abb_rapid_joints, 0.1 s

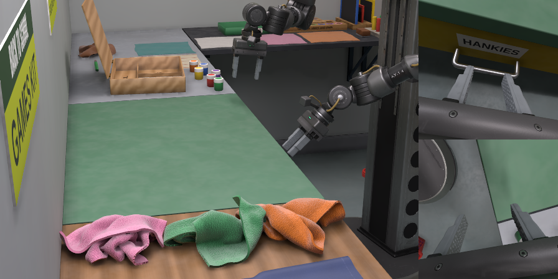R joints -1 19 -38 114 56 -100 -92, 366 -238 883, 14 -3 -99, 97 -21 14, 68. L joints -4 19 -53 82 24 -28 26, 403 149 751, 69 -16 -71, -22 -98 0, 45. Torso joints 933. Base. Camera 1299 1720 1437, -35 -87 -34, -92 38 -1
T_ROB_R: MoveAbsJ [-1.0,19.2,-38.1,113.5,55.6,-99.8,-92.2], vmax, fine, tool0;
T_ROB_R: g_MoveTo 68.2;
T_ROB_L: MoveAbsJ [-3.8,19.2,-52.7,82.0,24.2,-27.7,26.2], vmax, fine, tool0;
T_ROB_L: g_MoveTo 45.1;
Set_torso [932.6];
Set_base [0.0,0.0,0.0];

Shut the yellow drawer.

T_ROB_R: MoveAbsJ [-2.0,21.3,-40.8,116.2,55.0,-99.9,-88.3], vmax, fine, tool0;
T_ROB_R: g_MoveTo 78.2;
T_ROB_L: MoveAbsJ [-7.5,21.8,-53.1,88.6,27.0,-29.5,24.0], vmax, fine, tool0;
T_ROB_L: g_MoveTo 63.1;
